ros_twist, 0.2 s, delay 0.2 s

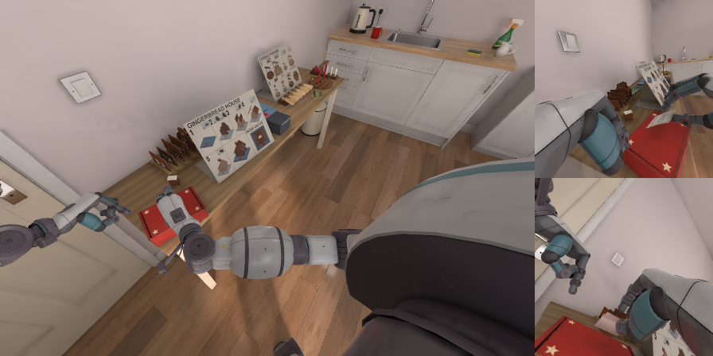R 647 9 930, 80 2 -60, 60 -6 80, 15, tips 21 40 153, 30 76 154, 5 76 154. L 702 150 922, -3 -52 -86, -82 50 -27, 0, tips 31 -56 102, 25 -65 155, 8 -54 93. Base. Camera 135 -46 1508, 53 -38 -76, -58 -81 0

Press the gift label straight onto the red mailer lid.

right_twist: {linear: {x: 0.036, y: 0.005, z: -0.052}, angular: {x: 0.00, y: 0.00, z: 0.00}}
right_gripper: {position: 0.016}
right_thumb: {thumb_x: 0.001, thumb_y: -0.005, thumb_z: 0.005}
right_index: {index_x: 0.000, index_y: 0.000, index_z: 0.000}
right_middle: {middle_x: 0.000, middle_y: 0.000, middle_z: 0.000}
left_twist: {linear: {x: 0.004, y: -0.119, z: -0.042}, angular: {x: -0.19, y: -0.36, z: -0.39}}
left_gripper: {position: 0.000}
left_thumb: {thumb_x: 0.000, thumb_y: 0.000, thumb_z: 0.000}
left_index: {index_x: 0.001, index_y: 0.006, index_z: -0.002}
left_middle: {middle_x: 0.000, middle_y: 0.000, middle_z: 0.000}
cmd_vel: {linear: {x: 0.000, y: 0.000}, angular: {z: 0.00}}
